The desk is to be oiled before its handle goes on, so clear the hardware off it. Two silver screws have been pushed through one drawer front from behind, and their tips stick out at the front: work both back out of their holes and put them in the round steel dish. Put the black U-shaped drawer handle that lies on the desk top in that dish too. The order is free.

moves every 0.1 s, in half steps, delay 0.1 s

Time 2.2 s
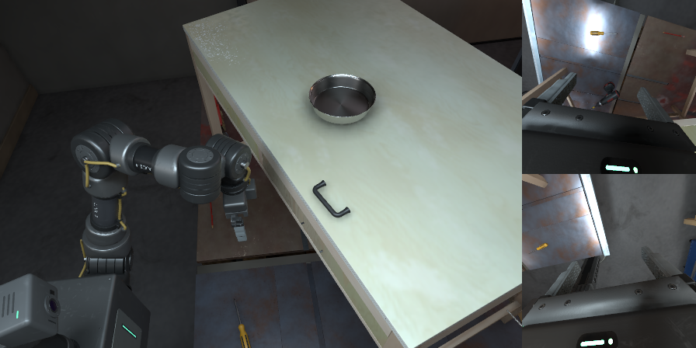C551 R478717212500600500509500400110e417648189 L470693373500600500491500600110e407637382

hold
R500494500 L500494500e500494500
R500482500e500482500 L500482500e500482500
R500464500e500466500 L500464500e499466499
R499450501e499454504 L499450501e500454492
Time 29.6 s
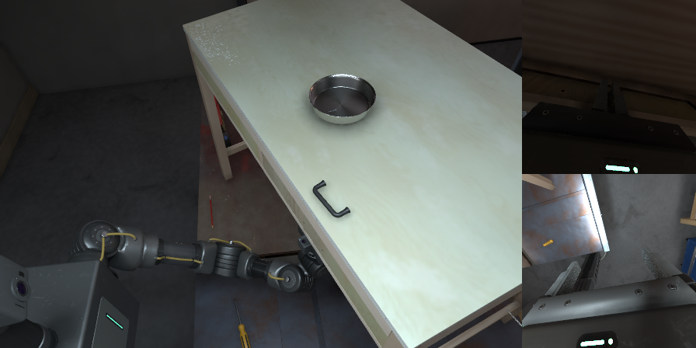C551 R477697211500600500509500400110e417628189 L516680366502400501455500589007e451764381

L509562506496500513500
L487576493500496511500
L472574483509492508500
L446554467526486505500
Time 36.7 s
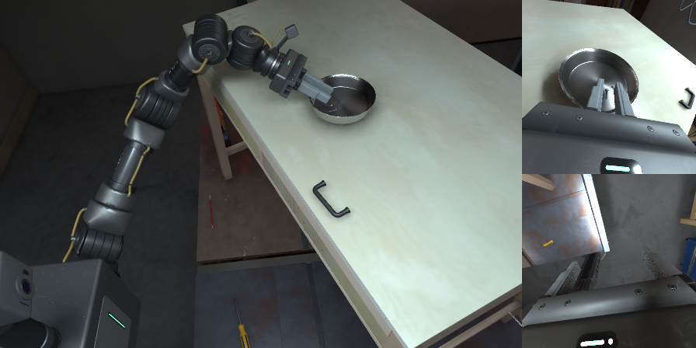C551 R478697212500600500509500400110e417628189 L524645422585543469470492405020e418655434

L490450479499510501500
L494444449499518501500
L503460405497530503500e528450435
L513482370499540507500e536464432
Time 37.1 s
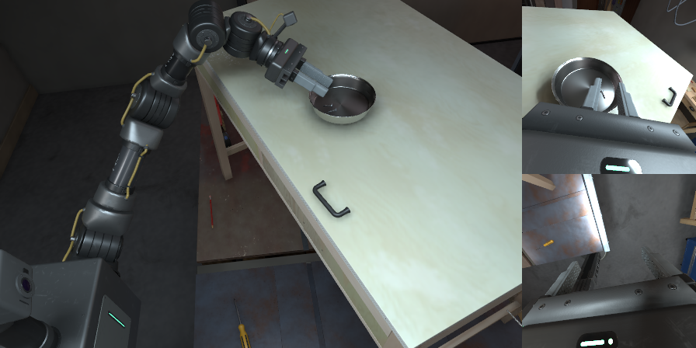C551 R478697212500600500509500400110e417628189 L523635413580543458459490410028e422645423

L510502356504544510500e540470430
L502512356510542510500e538474430
L485520362518540510500e519476446
L472524366521536510500e508476455
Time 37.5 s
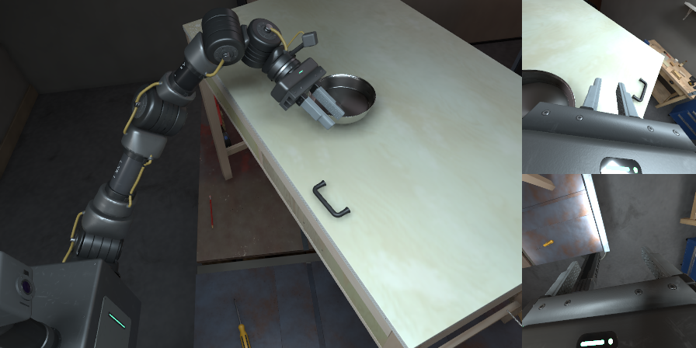C551 R478697212500600500509500400110e417628189 L523637383562551441435492425028e428639410

L461526374524532507500e503478466
L461528386523528505500e503482469
L470522414518520504500
L481516445511512503500
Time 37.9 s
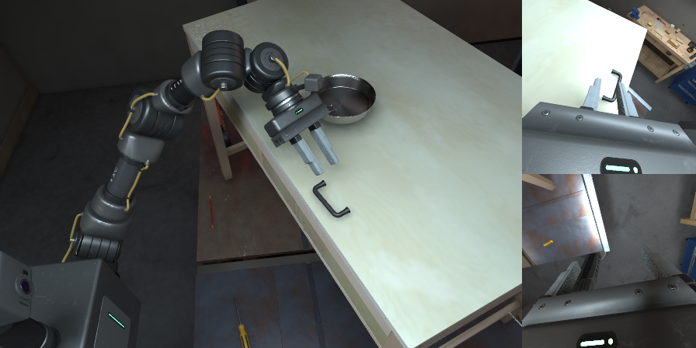C551 R478697212500600500509500400110e417628189 L516641363549562439422499437028e429636405

L491508475504506501500
hold
hold
hold
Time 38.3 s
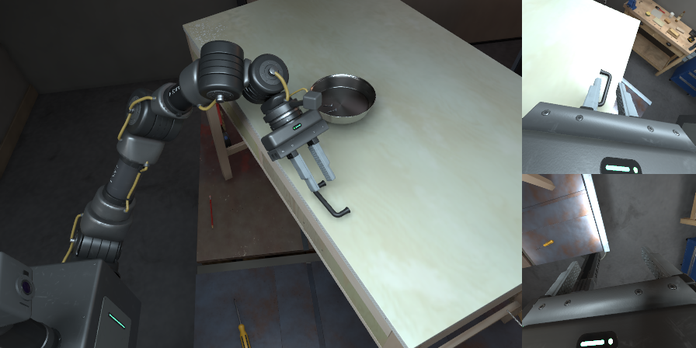C551 R478697212500600500509500400110e417628189 L515643358546565439420500440028e429635403

hold
hold
hold
L501500499
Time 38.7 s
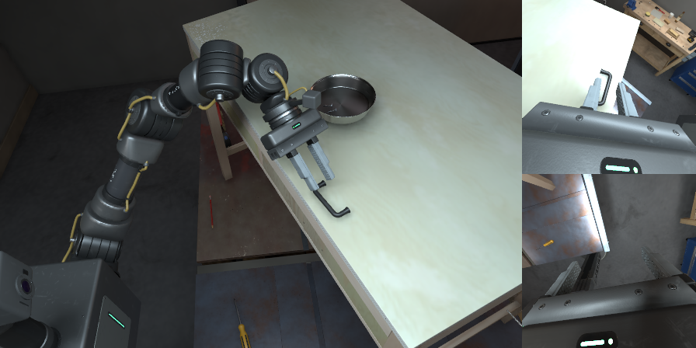C551 R478697211500600500509500400110e417628189 L515643357546565439420500440028e429635403

hold
hold
hold
L499498499
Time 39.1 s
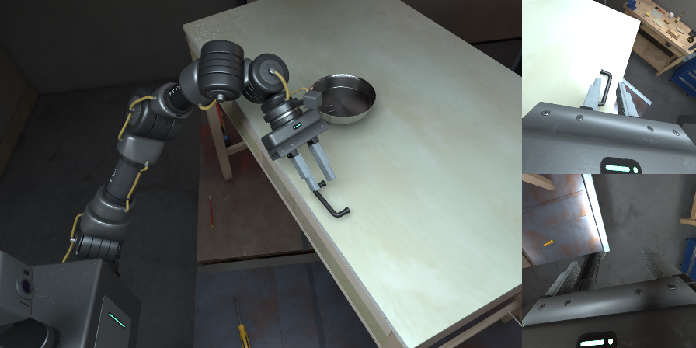C551 R478697212500600500509500400110e417628189 L515643358546565439420500440028e429635403

hold
L501504496500502500500
L504514493496506499500
L507526490491510494500
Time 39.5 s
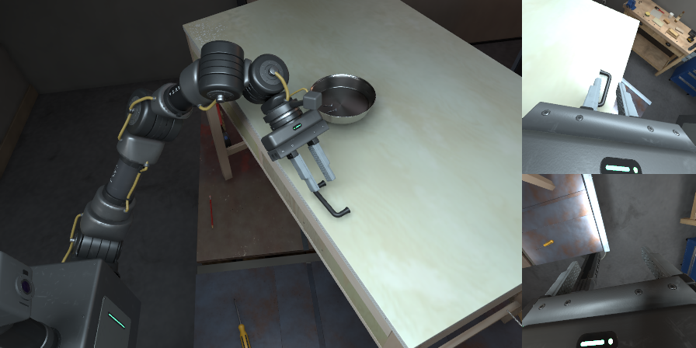C551 R478697211500600500509500400110e417628189 L515644356545564438419500441028e430636404

L508534489489514492500
L507536490490514493500
L506530491493510496500
L503524494494506497500
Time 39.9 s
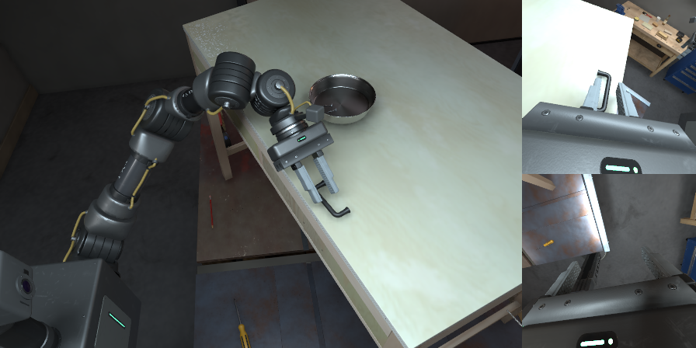C551 R478697212500600500509500400110e417628189 L517651354542558430414500448028e433645413

L500520494
L499514496
hold
L499502501
